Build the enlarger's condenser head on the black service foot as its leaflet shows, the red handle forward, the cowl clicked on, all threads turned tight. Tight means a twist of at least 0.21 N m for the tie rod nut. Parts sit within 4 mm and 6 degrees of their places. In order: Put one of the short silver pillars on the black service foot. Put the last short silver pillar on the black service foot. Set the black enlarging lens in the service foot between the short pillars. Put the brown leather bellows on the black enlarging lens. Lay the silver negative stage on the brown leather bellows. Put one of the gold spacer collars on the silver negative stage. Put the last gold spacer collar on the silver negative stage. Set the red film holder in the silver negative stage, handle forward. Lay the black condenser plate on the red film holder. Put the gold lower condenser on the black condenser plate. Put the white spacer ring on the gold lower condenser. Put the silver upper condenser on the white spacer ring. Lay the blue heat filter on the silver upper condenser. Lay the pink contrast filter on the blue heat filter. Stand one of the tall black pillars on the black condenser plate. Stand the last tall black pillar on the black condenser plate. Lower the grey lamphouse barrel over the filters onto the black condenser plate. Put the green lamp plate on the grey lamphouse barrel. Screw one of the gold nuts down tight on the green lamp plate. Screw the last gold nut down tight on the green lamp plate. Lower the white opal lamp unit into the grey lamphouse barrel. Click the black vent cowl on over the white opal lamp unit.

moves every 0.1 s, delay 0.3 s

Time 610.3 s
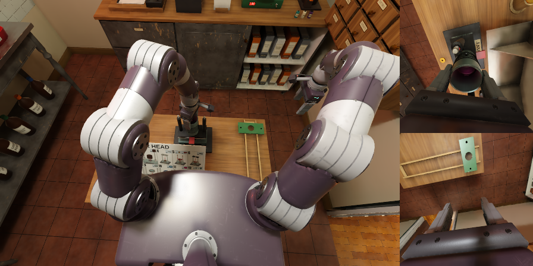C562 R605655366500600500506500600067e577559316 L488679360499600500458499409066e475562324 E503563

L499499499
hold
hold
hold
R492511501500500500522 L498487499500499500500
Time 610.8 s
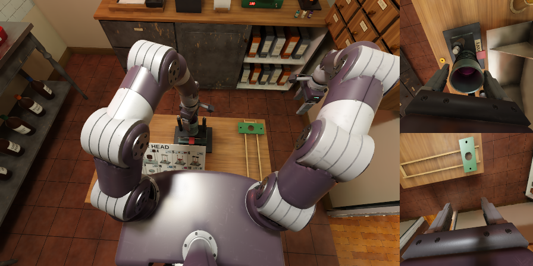C562 R605655366500600500506500600067e577559315 L488679359499600500458499409077e475563324 E503563

R484524504 L495473500500498500500
R478534505 L488464501500497500500
R474541506 L480460503500496500500
R473543507 L470464505500495500500
R473544507 L462471506500495500500
R473545508 L456479508500495500500
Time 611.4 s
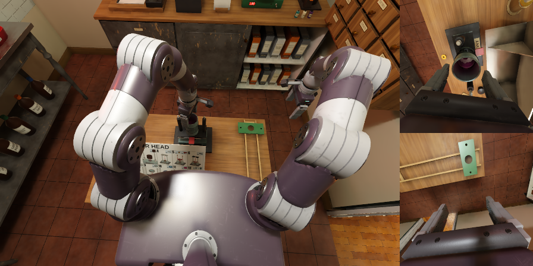C562 R599665368500600499506501600089e575564319 L486669360499600500461500408077e472556320 E503563

R473544508 L453487509499494500500
R474545507 L451493508499494501500
R475546506 L451497509500495501500
R477545506 L451499509500495501500
R480543505 L450500508500494501500
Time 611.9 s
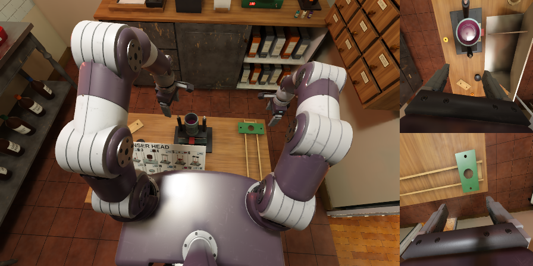C562 R584692373500600499506501600089e569584331 L463655365501600500471500404077e457547316 E503563

R486536503 L450500509500494501500
R492527501 L450500509500494501500
R496514501 L451500509501495501500
L451500508500495501500
L452500508500495501500
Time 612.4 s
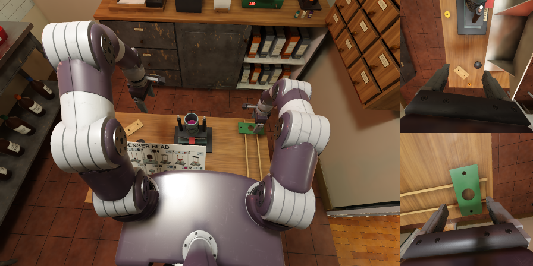C562 R574715375500600499506501600089e565603335 L436655370500600500481500402077e443550319 E503563

L455500508501496500500
L463500506501497500500
L474500504500498501500
L486500502
hold
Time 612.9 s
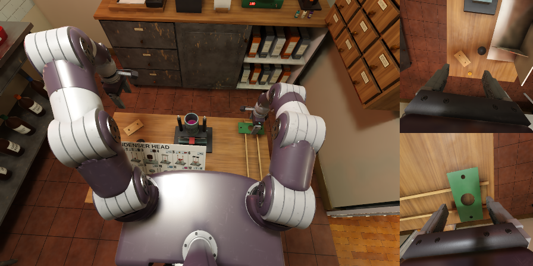C562 R573718375500600500506500600089e565604335 L411655375501600500490500401077e431556322 E503563

hold
hold
hold
hold
L502499499
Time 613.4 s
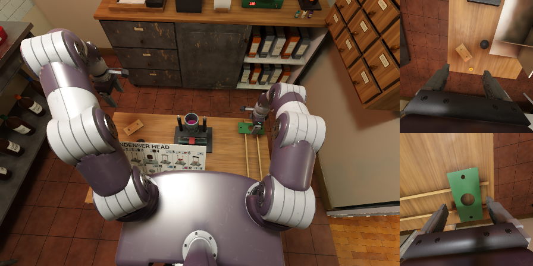C562 R573718375500600500506500600089e565604335 L406655375500600500491500400077e429558323 E503563

hold
hold
hold
R500510500
R500520501501500500500
R500522501
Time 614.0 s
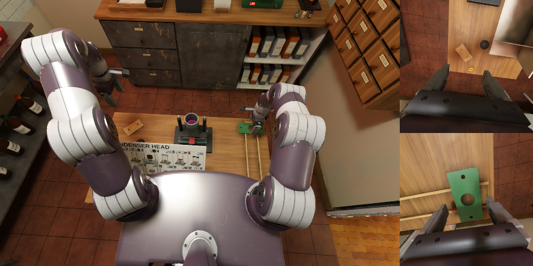C562 R573718375500600500506500600089e565604335 L406655376500600500491500400077e429558323 E503563

R500519501
R500511499
R500503499
hold
hold
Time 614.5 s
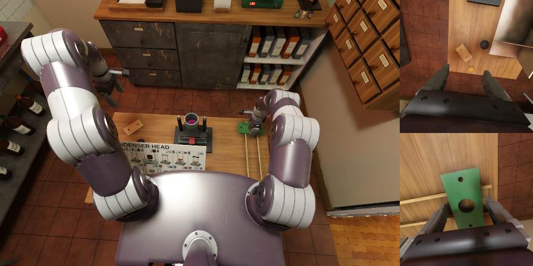C562 R573727376500600500506500600089e565613336 L406655376500600500491500400077e429558323 E503563

R500499499500500500460
R501499499500500500460
R501499499500500500460
R500499499500500500490
R500497499500500500490
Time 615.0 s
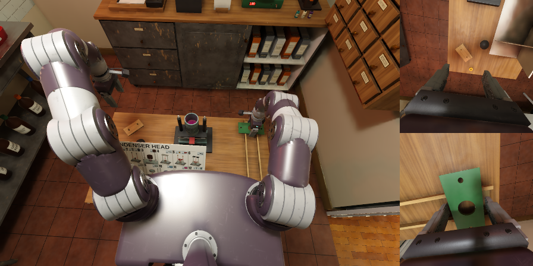C562 R573728376500600500506500600071e565614336 L406655376500600500491500400077e429558323 E503563

R500486499500500500490
R500472499
R498459499
R496451498
R492448497
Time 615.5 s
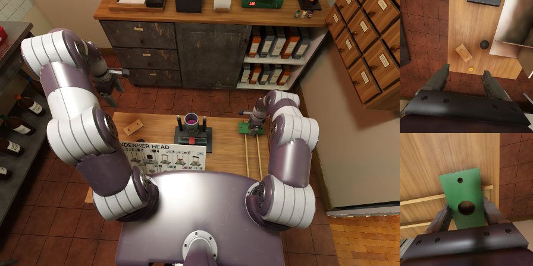C562 R573725376500600501506499600071e565612335 L406655375500600500491500400077e429558323 E503563

R488447496
R482449495
R475451494
R469456492499499500500
R465459491
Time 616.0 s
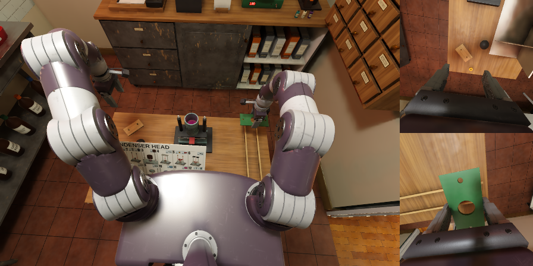C562 R570700375500600501506499600071e562587333 L406655375500600500491500400077e429558323 E503563

R461464490
R457468490
R455471489
R454473489
R454474488
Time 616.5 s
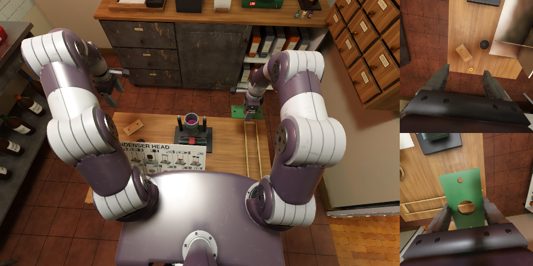C562 R553677371501600501505499600071e551567325 L406655376500600500491500400077e429558323 E503563

R453474488500499501500
R453474488
R452475489
R451478488
R451483488
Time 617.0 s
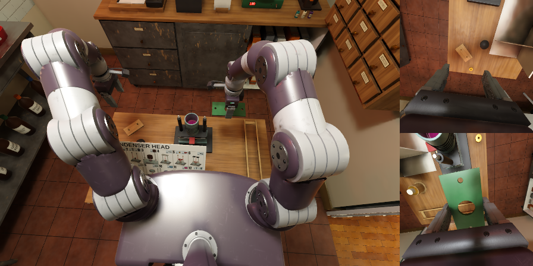C562 R525662365501600501504499600071e535554315 L406655376500600500491500400077e429558323 E503563

R453496489
R457510490
R472519493
R488521496500499501500
R497513498
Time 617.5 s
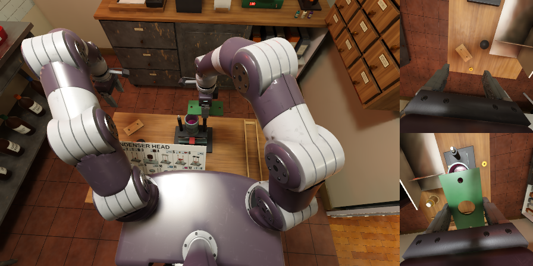C562 R502654360501600501504499600071e525553311 L406655376500600500491500400077e430558323 E503563

hold
hold
hold
R501499499
hold
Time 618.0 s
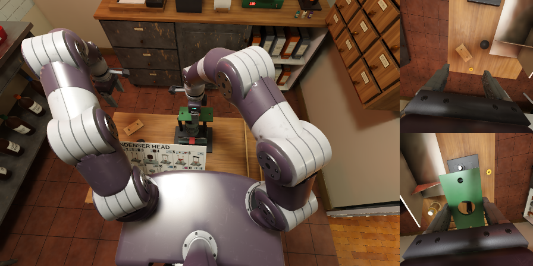C562 R494662358500600500503500600071e520558313 L406655376500600500491500400077e430558323 E503563

hold
R502499499
R502499499
hold
hold
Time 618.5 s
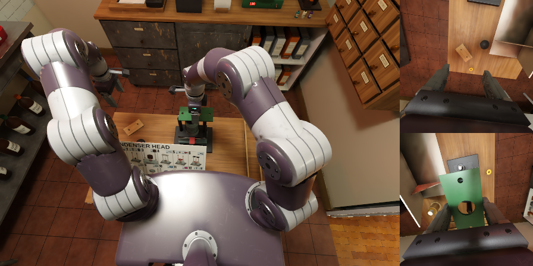C562 R494662358500600500503500600071e520558313 L406656376500600500491500400077e430558323 E503563

R493502500
R486505501
R487507500500501500500
R493506500
R498505499
R501506499
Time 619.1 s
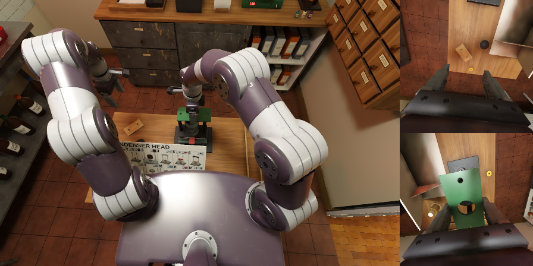C562 R490664358500600500503500600071e517561314 L406655376500600500491500400077e430558323 E503563

R501507499
R501506499
R501503499
hold
hold
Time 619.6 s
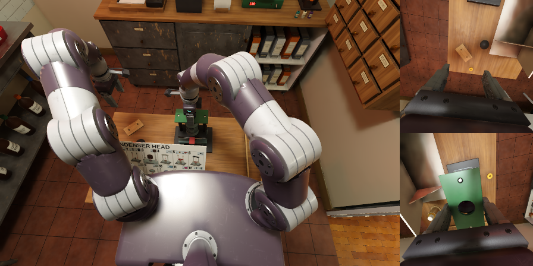C562 R489669359500600500504500600071e516564316 L406655376500600500491500400077e430558323 E503563

hold
hold
hold
R501498498
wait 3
R501504499
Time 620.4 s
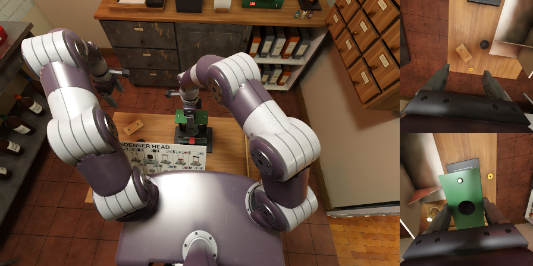C562 R489669358500600500504500600071e516564316 L406656376500600500491500400077e430558323 E503563

R501509499
R501508499
R501505499
R501502499
hold
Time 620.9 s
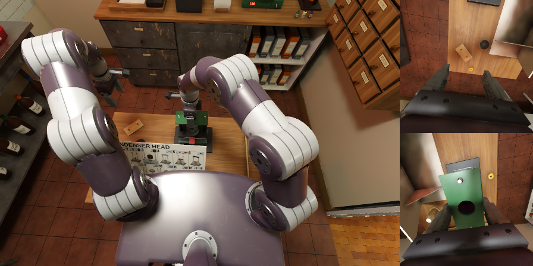C562 R489672358500600500504500600071e516565316 L406655376500600500491500400077e430558323 E503563

hold
hold
R501502498500500500512
hold
hold
hold
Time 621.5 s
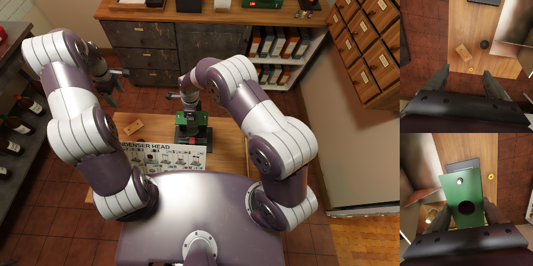C562 R489672359500600500504500600071e516566317 L406656376500600500491500400077e430558323 E503563

hold
hold
R505485500
R512472502
R527469504
R540471507
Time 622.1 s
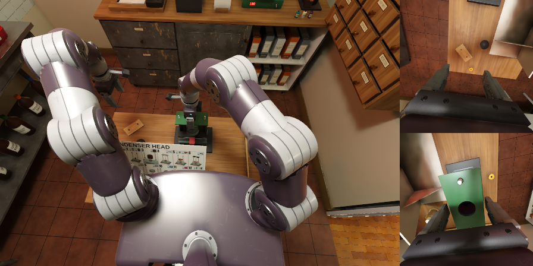C562 R489673358500600500504500600083e516564316 L406655376500600500491500400077e430558323 E503563

R548478508
R553486509
R554492510
R554495510
R555497510
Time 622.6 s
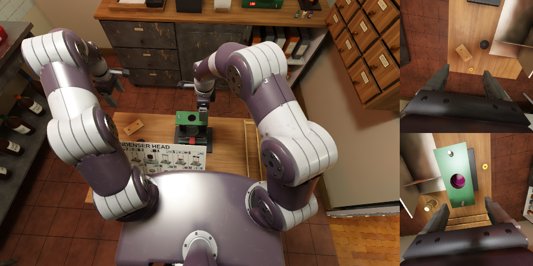C562 R507658363499600501504499600083e530554314 L406655376500600500491500400077e430558323 E503563

R555498510
R555498510
R556498510
R556497510
R555497510
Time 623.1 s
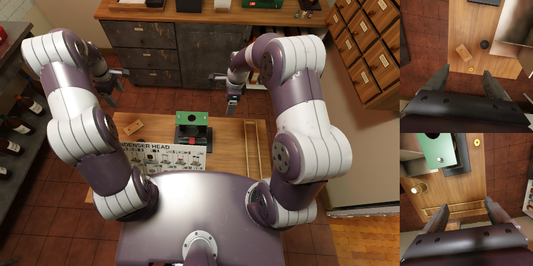C562 R536656369499600500504500600083e544554317 L406655376500600500491500400077e429558323 E503563

R553498509
R551498509
R543498507
R531498505
R517499502
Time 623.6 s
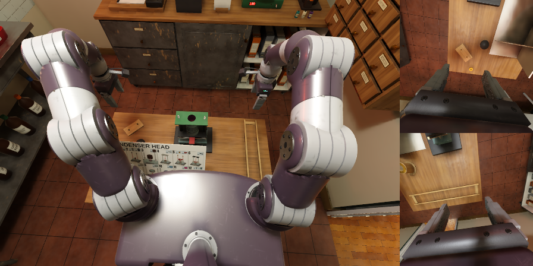C562 R562656375499600500504500600083e556556320 L406655376500600500491500400077e429558323 E503563

hold
hold
hold
hold
hold
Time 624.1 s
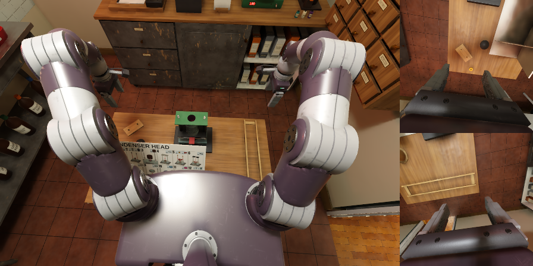C562 R576655377500600500504500600083e563559321 L406655376500600500491500400077e429558323 E503563

hold
R500499500
hold
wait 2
B504500500
B515499500
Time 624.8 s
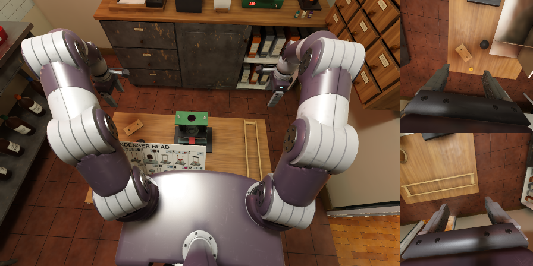C562 R576655378500600500504500600083e563559321 L406655376500600500491500400077e429558323 E503563

B527498500
B533497500
R501503504 B529498500
B517499500
hold
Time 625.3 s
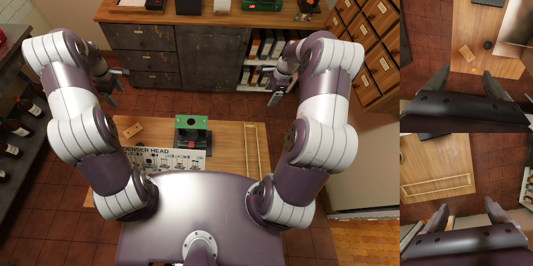C562 R576655379500600501504499600083e563559322 L406655377500600500491500400077e429558324 E503563

hold
hold
hold
hold
hold
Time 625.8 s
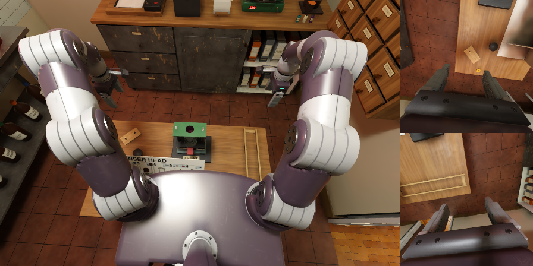C562 R576654378500600501504499600083e563558323 L406655376500600501491501400077e429557324 E503563

R500499499
hold
hold
L511507499500500500471
L523516501
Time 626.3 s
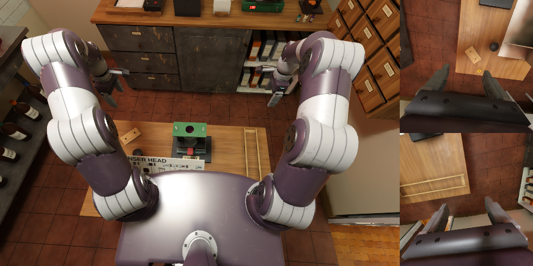C562 R576655377500600500504500600083e563559321 L406655375500600500491500400077e429557323 E503563

L533523501
L538526500
L541528499
L541528499
L541528499
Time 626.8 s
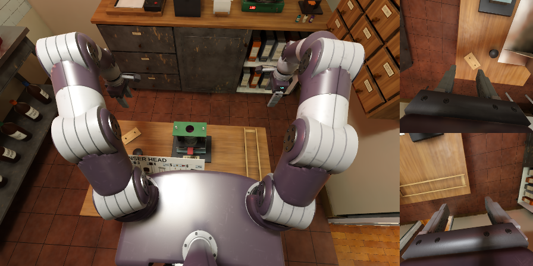C562 R576655378500600500504500600083e563559321 L417664376500600499491499400048e433559325 E503563

L541529499
L541530500
L542529500
L542528500
L541528500
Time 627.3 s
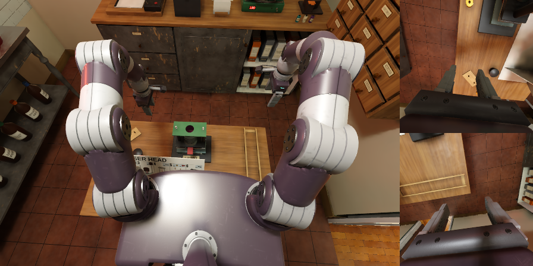C562 R576655378500600500504500600083e563559321 L440680376500600499491499400048e444567332 E503563

L541530499
L541530499
L540530501
L538531501
L535533500
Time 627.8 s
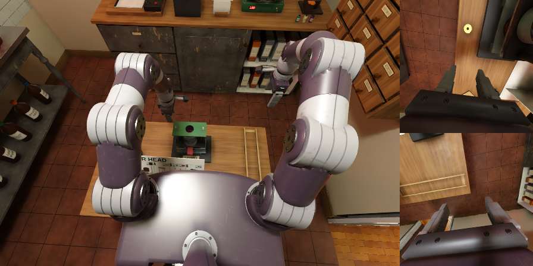C562 R576655378500600500504500600083e562559321 L465698377499600499491499400048e461582338 E503563

L532533500
L523529500
L513523499
L505512500
hold
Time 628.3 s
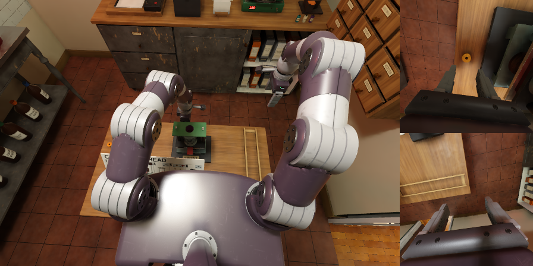C562 R575655378500600500504500600083e562559321 L482716377499600499491499400048e473600340 E503563

hold
hold
hold
hold
hold
L499499500
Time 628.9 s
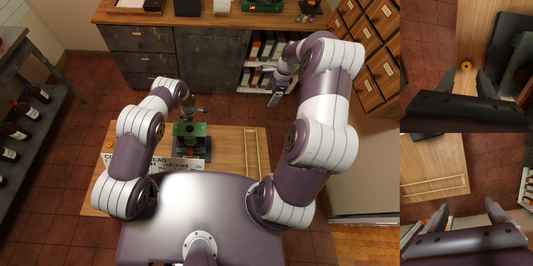C562 R575655378500600500504500600083e562559321 L484720377500600500491500400048e474603340 E503563

hold
L499499499
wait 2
L500509499
L501519499500499500500
L500522498
L500519499
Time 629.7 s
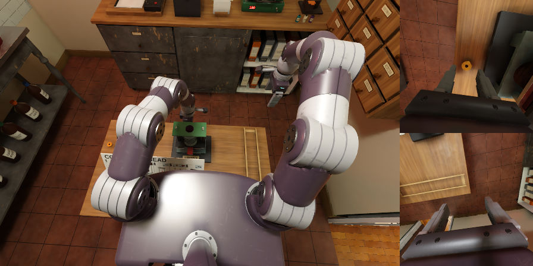C562 R575655378500600500504500600083e562559321 L484721378500600500491500400048e473605340 E503563

L499511499501500500500
hold
hold
L500499499
hold
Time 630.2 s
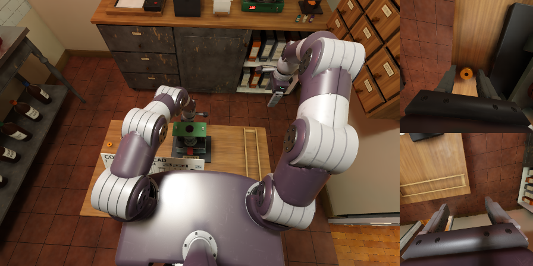C562 R575655378500600500504500600083e562559321 L484729377500600500492500400048e474613340 E503563

hold
L499499500500500500460
L499499499500500500460
L499499499500500500460
L500499499500500500490
L500493499500500500490
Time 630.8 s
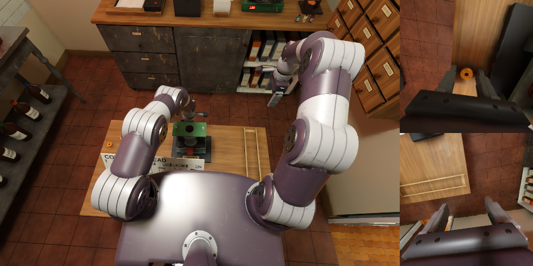C562 R575655378500600500504500600083e562559321 L484729377500600500492500400026e474613340 E503563

L500482499500499500490
L499470499500496500500
L499459499500493500500
L499453498500491500500
L499451498499489500500
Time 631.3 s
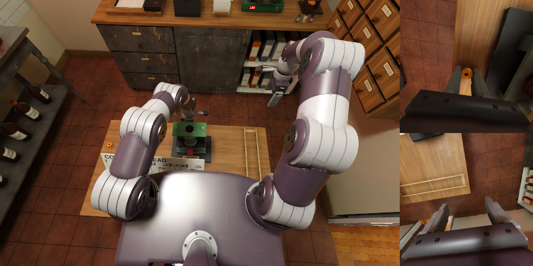C562 R575655378500600500504500600083e562559321 L484722377500600501494501400026e474606340 E503563

L500450498499488500500
L500450498499488500500
L501450496499488500500
L502450492499488500500
L503451488499488500500
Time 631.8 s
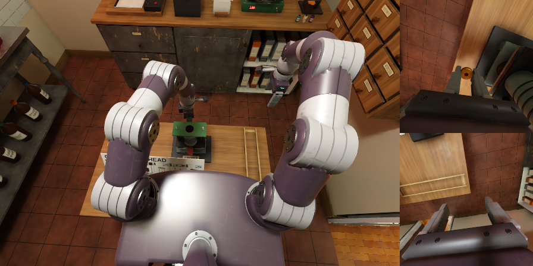C562 R575655378500600500504500600083e562559321 L484696377500600501515501401026e473582336 E503563

L505453483499488500500
L508457477499489500500
L511461471499490500500
L513467464499493500500
L514474459
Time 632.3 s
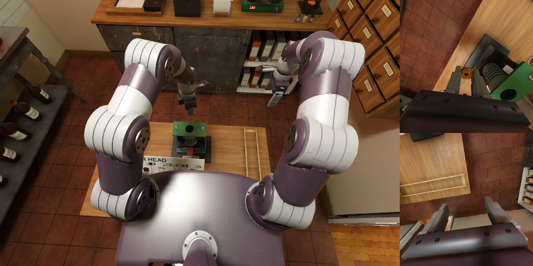C562 R575655378500600500504500600083e562559321 L487670370500600501536501407026e472560325 E503563

L515482457499499500500
L516488457
L513497463
L508507475
L504510487
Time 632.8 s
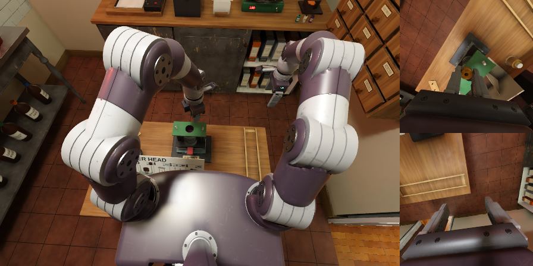C562 R575655378500600500504500600083e562559322 L494658351500600502542502409026e474548311 E503563

L501505495
hold
L499499498
hold
hold
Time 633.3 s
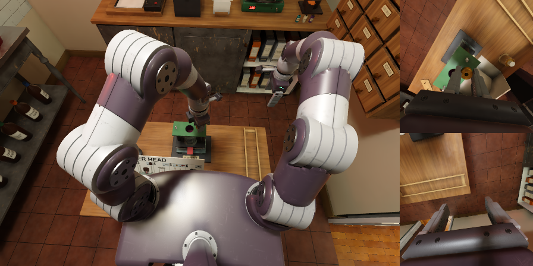C562 R575655378500600500504500600083e562559322 L498661342500600500542500409026e476547306 E503563

L506501503
L512503507
L510504506499500499500
L505505503
L501506500
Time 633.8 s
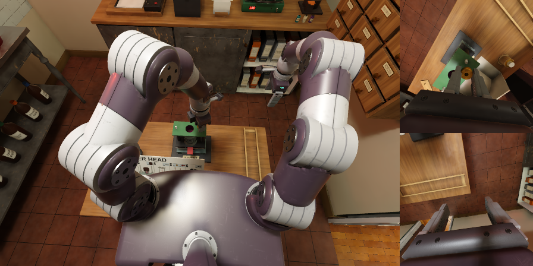C562 R576655378500600500504500600083e563559322 L500661343500600500542500409026e477547307 E503563

L499507499501500500500
L499506499
L499506499
L499507499
L500506499
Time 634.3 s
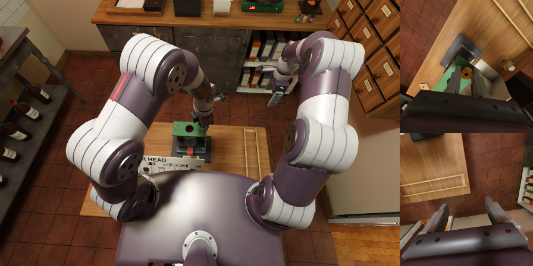C562 R575655378500600500504500600083e562559322 L502665345500600500542500409026e480551310 E503563

L500503499
hold
hold
hold
L500501499500523500500
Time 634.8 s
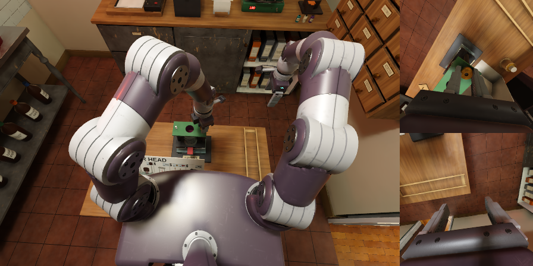C562 R576655378500600500504500600083e563559322 L502668345500600500542500409026e481552311 E503563

L500500499500547500500
L500500499500554499500
L500500498500555500500
L500500498501556500500
L500500498500556500500
L500500498500555500500
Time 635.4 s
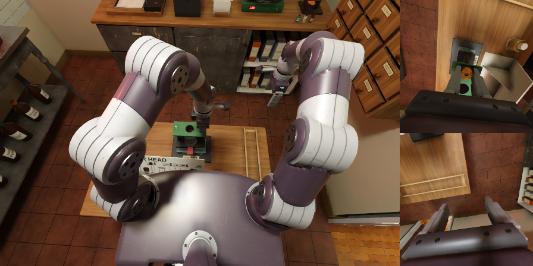C562 R576655378500600500504500600083e563559322 L502668345500600500488500401026e481552311 E503563

L500500498500555499500
L500500498500556500500
L499500498501555500500
L499500497500555499500
L499500497500555500500
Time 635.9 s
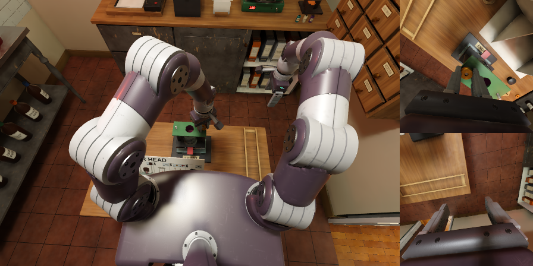C562 R575655378500600500504500600083e562559321 L502668345500600500404500471026e481552311 E503563

L499500497500555500500
L499500497500555500500
L499500497500556500500
L498500498500555500500
L498500498501555500500
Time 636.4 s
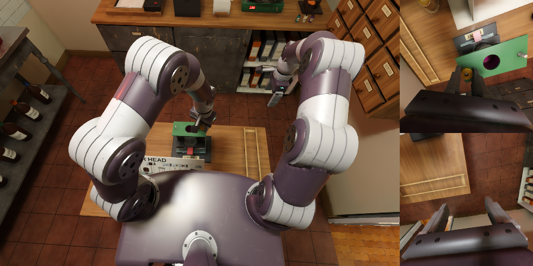C562 R575655378500600500504500600083e562559321 L502668345501600500421501561026e481552311 E503563

L498500498501555500500
L498500498501554500500
L498500498501555500500
L498500498501555500500
L498500498501555500500
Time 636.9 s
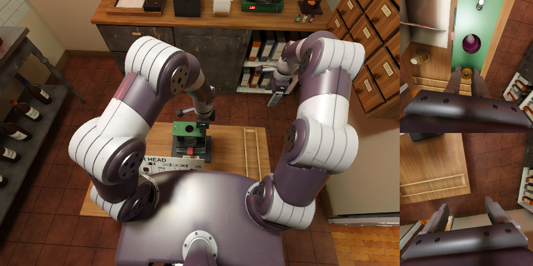C562 R575655378500600500504500600083e562559322 L502668345501600500514500599026e480552311 E503563

L498500499501555500500
L498500499501555500500
L499500499501555500500
L499500499501551500500
L499500499500531499500
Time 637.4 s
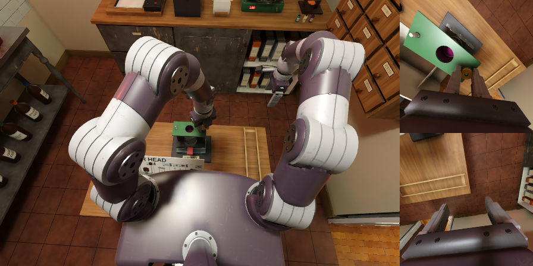C562 R575655378500600500504500600083e562559322 L502668345500600499597500526026e481553311 E503563

L499500499500510499500
hold
L499500499500500500500
hold
hold
